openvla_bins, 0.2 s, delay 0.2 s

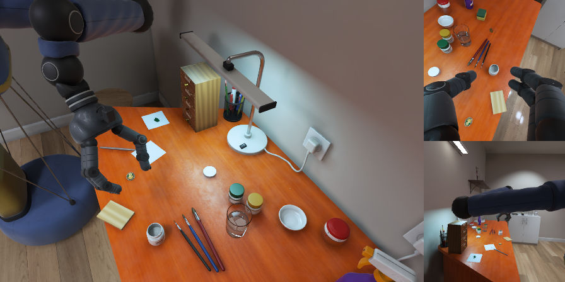R -199 80 589, 42 87 26, -61 48 -62, 69, tips 0 -49 176, 15 42 178, -15 42 178. Camera 1441, 4 -70 -72

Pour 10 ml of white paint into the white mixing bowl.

132 154 139 138 118 125 117 128 128 128 128 128 128 128 128 128
